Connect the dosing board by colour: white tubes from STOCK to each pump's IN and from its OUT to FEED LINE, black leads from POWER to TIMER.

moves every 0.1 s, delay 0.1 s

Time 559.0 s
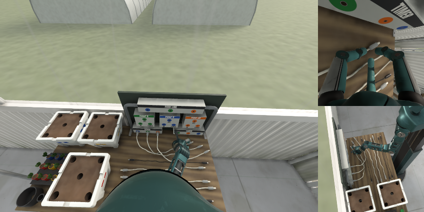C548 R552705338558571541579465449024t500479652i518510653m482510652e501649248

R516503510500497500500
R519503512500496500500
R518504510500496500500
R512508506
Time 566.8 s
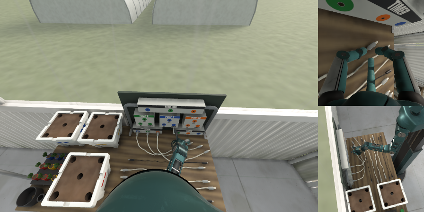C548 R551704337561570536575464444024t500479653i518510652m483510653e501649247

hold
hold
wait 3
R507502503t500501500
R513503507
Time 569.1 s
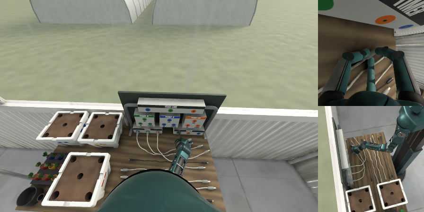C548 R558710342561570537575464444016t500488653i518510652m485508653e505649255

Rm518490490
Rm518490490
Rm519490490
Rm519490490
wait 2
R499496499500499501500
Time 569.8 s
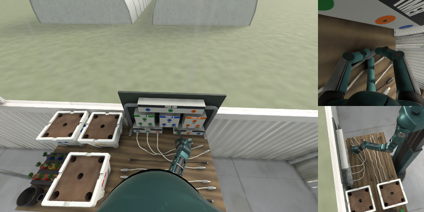C548 R558710342561570537575464444016t500488654i518510652m485508653e505648255

R498487499500498501500
R495478498500494500500
R490475496500491500500
R487477495500489501500
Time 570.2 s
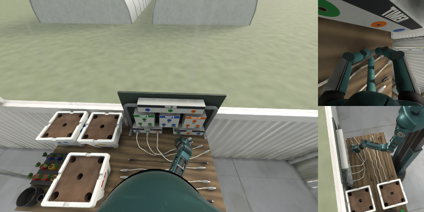C548 R556703340558571540579465449016t500488654i518510652m485509653e504649252

R486480495500487501500
R486484495500486500500
R487486495499486500500
R488489496499488501500
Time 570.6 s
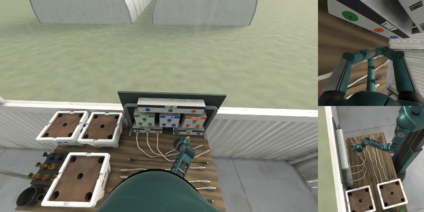C548 R549695339548571551587465466016t500488654i518510652m485509653e502649248

R491492497500491501500
R495496498500495500500
hold
hold
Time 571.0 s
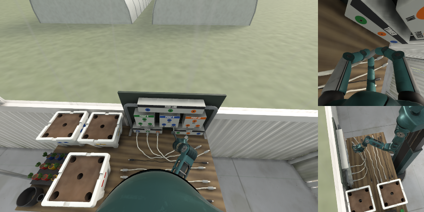C548 R546692338542572556591466476016t500488654i518510652m485509653e501649247

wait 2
R500499500
R500495500e500495500
R500487500e500487500
R500480500e500481500
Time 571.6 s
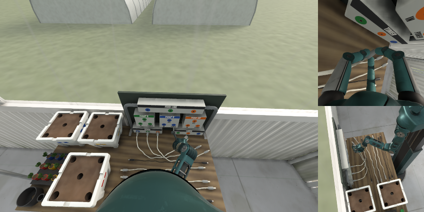C548 R546692338542572556591466476016t500488654i518510652m485509653e501649247

R500476500e500479500
R500475500e500479501
R500478500e500480500
R500480500e500480500
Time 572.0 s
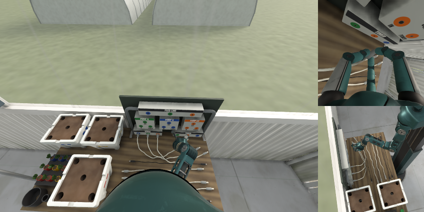C548 R546690338542572556591466476016t500488654i518510652m485509653e501649247

R500484500e500480500
R500492500e500485500
hold
hold
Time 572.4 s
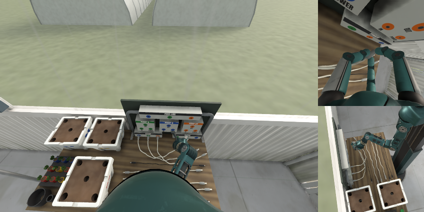C548 R546692338542572556591466476016t500488654i518510652m485509653e501649247

hold
hold
R493497500500496500500
R486494500500492500500
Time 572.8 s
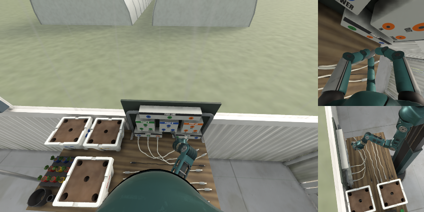C548 R546692338542572556591466476016t500488654i518510652m485509653e501649247

R479492500500488500500
R473490501500485500500
R471489501500484500500
R471490502500484500500
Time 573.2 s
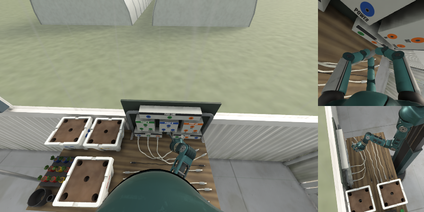C548 R537689338532572562594465492016t500488654i518510652m485509653e500649246

R472491502500483500500
R473491503500483500500
R474491504500484501500
R474492505500484501500
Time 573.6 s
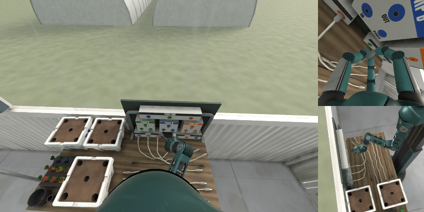C548 R524685339515571568592465516016t500488654i518510652m485509653e500649246

R474494506500484500500
R476496508500484500500
R480500511500487500500
R485503513500490500500
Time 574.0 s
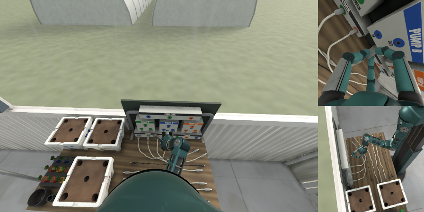C548 R512682342498571570586465538016t500488654i518510652m485509653e502649250

R491505512500493500500
R496505510
R499504505
hold
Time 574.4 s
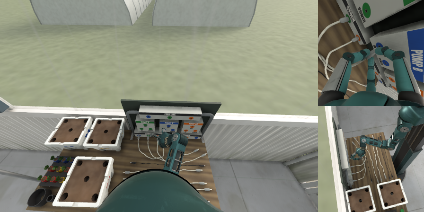C548 R507684347491571570581465546016t500488654i518510652m485509653e503649255

R500500500
hold
hold
hold
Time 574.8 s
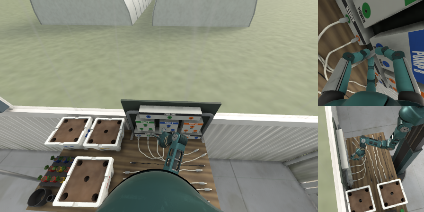C548 R507684348491571570581465546016t500488654i518510652m485509653e503648255

hold
R500501501498504500500
R500503502496508500500
R500505503495509500500
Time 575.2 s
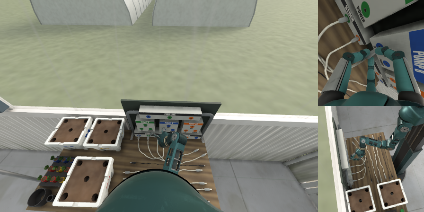C548 R507685348493572569583466545016t500488654i518510652m485509653e503648255

R500505503495508500500
R500503503497505500500
R500501503
R500500503
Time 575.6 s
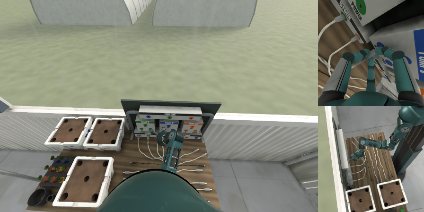C548 R508687349501576564587468537016t500488654i518510652m485509653e503648256

R500500504
R500500504
hold
R500499504
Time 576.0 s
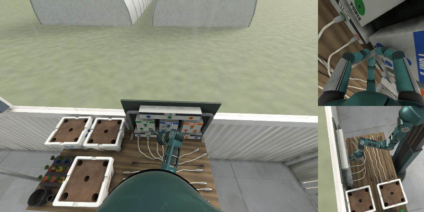C548 R508687350500577564587468537016t500488654i518510652m485509653e503648258

hold
hold
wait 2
R500496498
R500492493
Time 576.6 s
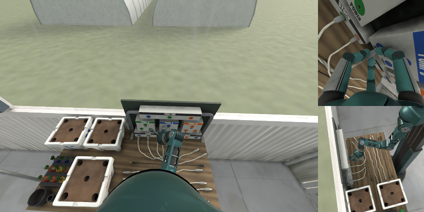C548 R508687350500577564587468537016t500489654i518510652m485509653e503648258

R500495493
R500498496
hold
hold
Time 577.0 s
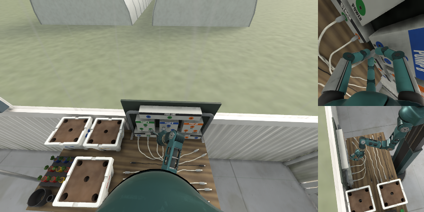C548 R508684348500576565587468537016t500489654i518510652m485509653e503648256

hold
hold
hold
Ri511506500
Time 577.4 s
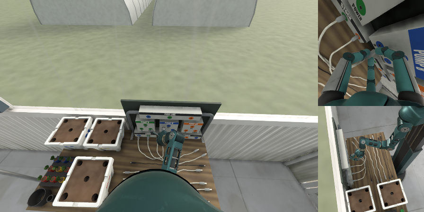C548 R508684348500576565587468537016t500489654i518510652m485509653e503648256

Ri516509500
hold
hold
hold
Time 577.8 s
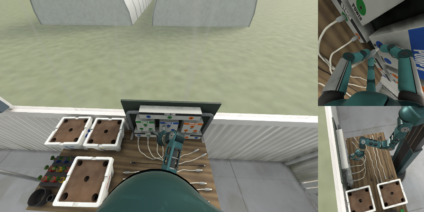C548 R508684348500576565587468537027t500489654i532518653m485509653e503648256

hold
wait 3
Ri484491500
hold
Ri485492500
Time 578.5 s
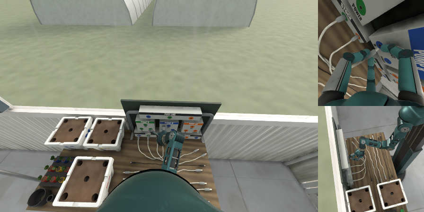C548 R508684348500576565587468537024t500489654i528516653m485509653e503648256

hold
hold
hold
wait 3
R500499500502496500500
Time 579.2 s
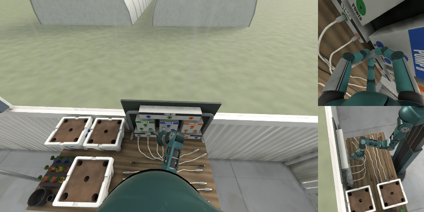C548 R508684348500576565587468537015t500489654i517510653m485509653e503648256

R500499501503491500500
R501500501504489501500
R501500501504490501500
R500499502502494500500
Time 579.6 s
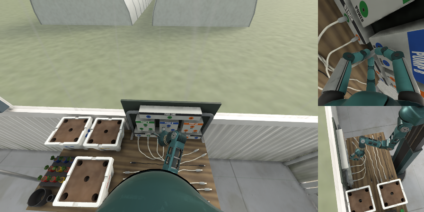C548 R508684348493574567583467545015t500489654i517510653m485509653e504648257

R500499504
R500500504
R500500504
R500500504
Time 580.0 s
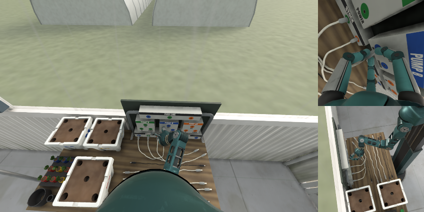C548 R508684349489572568580466549015t500489654i517510653m485509653e505648258

R500500503
hold
hold
hold
hold
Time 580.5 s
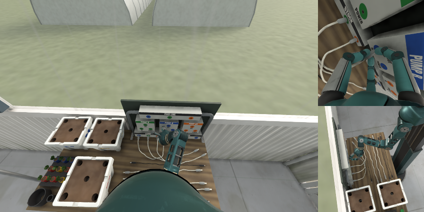C548 R508684351489572568580466549015t500489654i517510653m485509653e505648259

R500499501
R500499503
R500499505
R500499507
R500499508
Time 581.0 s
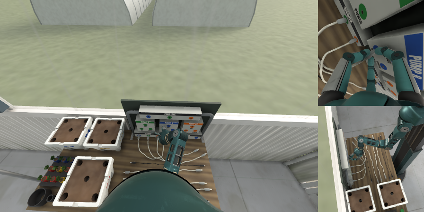C548 R508684351489573568580466549016t500489654i517510653m485509653e505648260

R500499509
R500499510
R500500507
hold
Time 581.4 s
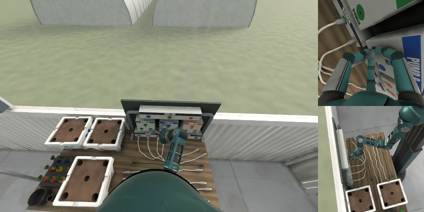C548 R508684353489573568580466549015t500489653i517510653m485509653e505647262

Ri501501500
Ri502501500
hold
Ri503502500
Rt500510495m514492492
R500501503t500503498i501501500m505497498
R500502500502500500500t500499500i500500501m499500500
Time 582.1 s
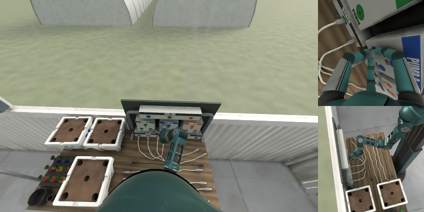C548 R508683353489573568580466549015t500489653i516509652m485509653e505647262

R500503498507502500500t500499500i501501501
R500504498512504501500t500498500i502501500m499501500
R500504497515504501500t500498500i503501500m498501500
R500505496516505501500t500493500i504503500m496502500
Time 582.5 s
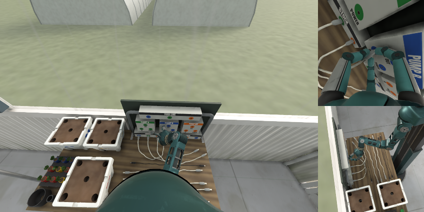C548 R508684352491566575582462543018t500487654i518510652m483510654e503648255

R500505497515505501500t500491499i503502500m497502499
R500505498515505500500t500493499i501500500m499501499
R500505498515505500500t500498499i498499500m502499499
R499504497515505501500i497498500
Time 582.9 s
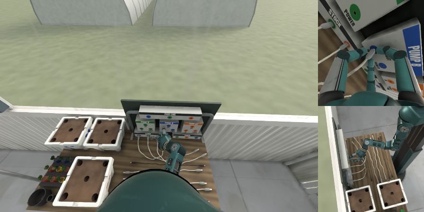C548 R508686352496546589585455527029t500479653i521512652m480511653e499649245

R499504497516505501500t500502500i497498500
R500504498515505501500
R501503499508503500500
hold
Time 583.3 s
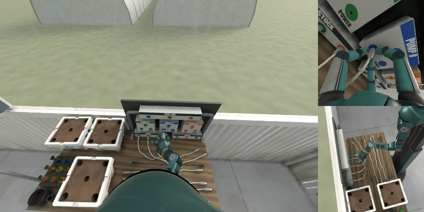C548 R508687351503525597587452509024t500480653i518510652m482510652e496649238

hold
R500500500500500500500
hold
Rt500503500i498499500m502499500
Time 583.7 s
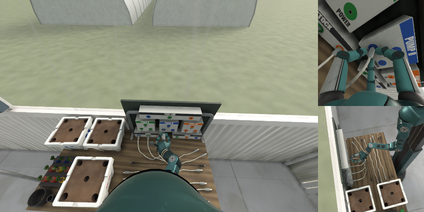C548 R508687351504523597587451508024t500480653i517510652m482510652e496649237

Rt500505500i496498500m504497500
Rt500505500
Rt500505500i496498500m505497500
Rt500505500i496498500m505497500
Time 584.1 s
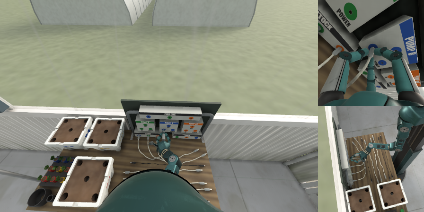C548 R508687351504523597587451508016t500484653i515509652m485508653e496649237

Rt500501500i496498500m501500500
Rt500500499i496498500
Rt500510495i490494494m512493493
Rt500526485i473484479m531482477
Rt500533478i465480468m538478466
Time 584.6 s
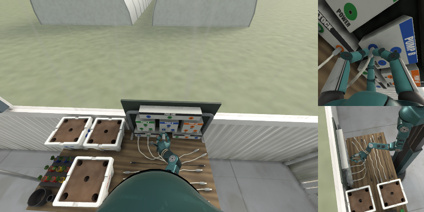C548 R508687351504523597587451508012t500486653i511506653m487508653e496649237

hold
R500499502i467481470m536479467
R500498504
R500498506t500532477i466480468m538478464
R501498508t500536473i463478462m541476458
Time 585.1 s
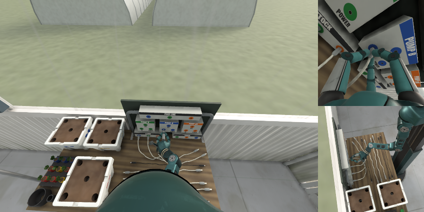C548 R508687351504523597587451508008t500488652i510506651m488507652e496649238

R501498510t500538469i460477456m544474452
R501498512t500540467i459476453m545474449
R501498514
R502498515i459476452
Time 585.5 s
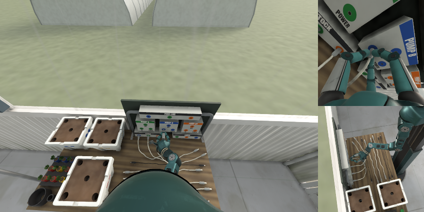C548 R508687353504523597587451508007t500488652i509505650m488507652e497649240

R502498517
R502498519
R502498519501500500500
R502498519
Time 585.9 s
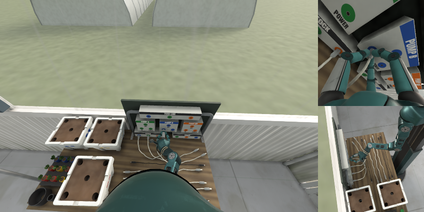C548 R508687355504524597587452508007t500488652i509505650m488507651e497649241

hold
hold
hold
R502498515
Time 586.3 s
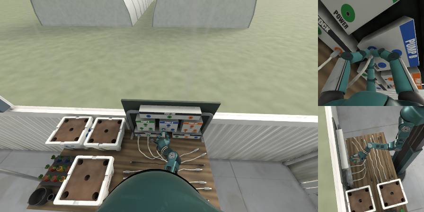C548 R508687356504523597587452508007t500488652i509505650m488507651e497650243

R502498512
R501499508
R501499504
R501499501
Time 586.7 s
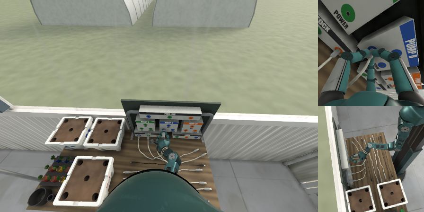C548 R508687354504523597587452508007t500488652i509505650m488507651e497649240

R501500498
R501500497
hold
hold
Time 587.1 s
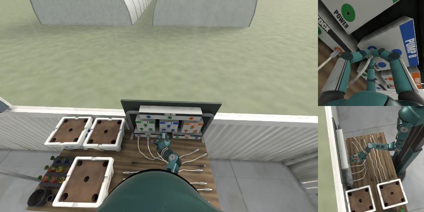C548 R508687352504523597587451508007t500488652i509505650m489507652e497649238

Rt500523486i475485480m528484479
Rt500501500i499500500m501500500
Rt500499500i501500500m499500500
Rt500499500i501500500
R500500499t500499499i501500499m499500499
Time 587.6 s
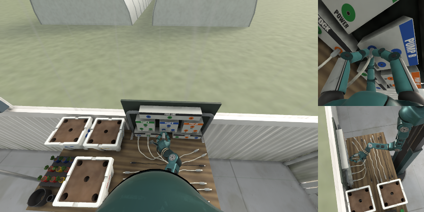C548 R508687352504522597587451508011t500486653i511506652m487508653e497649238

Rt500499499i501501499m499501499
Rt500495499i505503500m496502500
Rt500495499i506503501m496502500
Rt500496500
hold
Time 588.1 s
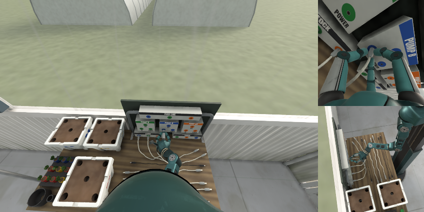C548 R508687352504522597587451508020t500481652i515509651m484509652e496649238

R500497496499500500500
R499491487497500500500
R497484481494498500500
R495479478490495500500
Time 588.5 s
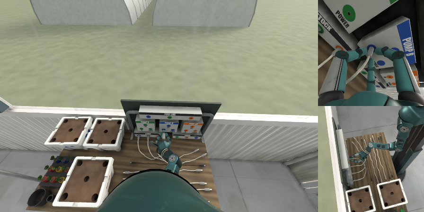C548 R508685349504525597587452509024t500479652i517510652m482510652e495649235

R493480479488492498500i500500501
R489489481490488497500
R486498483493485497500
R485504484496483497500
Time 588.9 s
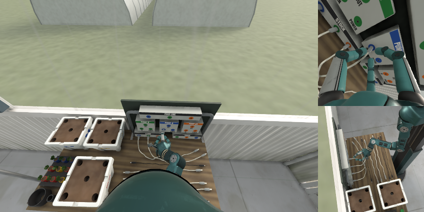C548 R504678340493539592584452527025t500479652i518510653m482510652e494649233

R484507484499482497500
R483510484499482497500
R483512485499482497500
R483513486499482497500
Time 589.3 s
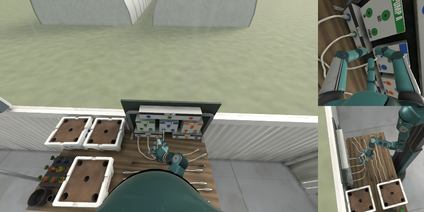C548 R497681332472543586571450549024t500479652i518510653m482510652e494649234

R482513485499482497500
R481514485498482496500
R482515485498482496500
R482515485499483497500
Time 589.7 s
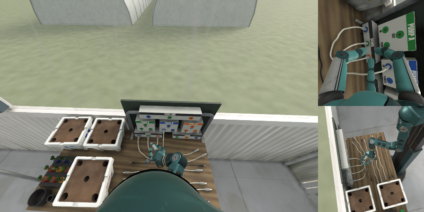C548 R488687325452547574552447567024t500479652i518510653m482510652e495649236

R481515485499483496500
R481516484498482496500
R482517484498482496500
R482518485499483495500
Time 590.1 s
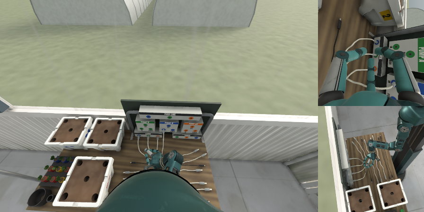C548 R479694318437551558529447579024t500479652i517510653m482510652e496649238

R482519485499483495500
R482522485498483496500
R484525487498484496500
R487527490499486497500
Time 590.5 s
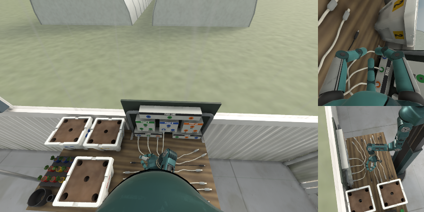C548 R471703311427557539504447585024t500479652i518510653m482510652e498649240

R491524493499489498500
R496518497499494499500
R499510499
R500504500
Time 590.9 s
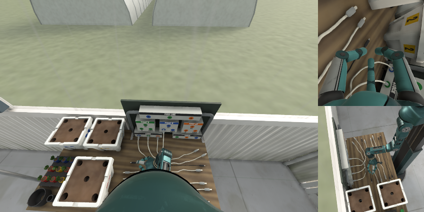C548 R467713307424559526489448585024t500479652i517510653m482510652e499649245

hold
R501500500499500500500
hold
R500500500
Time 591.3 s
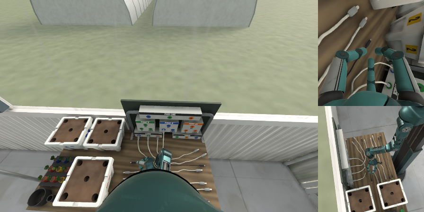C548 R467714307424559525488449585024t500479652i517510653m482510652e499649246

hold
hold
R489502506497498500500t500502501i499499500m501499501
R477504512493496501500t500506498i491495496m507496497
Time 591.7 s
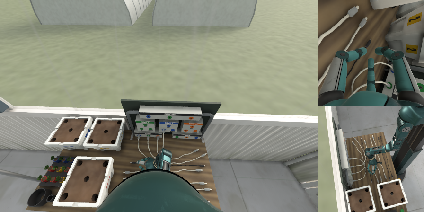C548 R467714307424559525488449585024t500479652i517510653m482510652e499649246

R473504515491495502500t500501500i499500499m501499500
R475505515492496502500i501500500
R484510509495498501500t500498501
R492514502
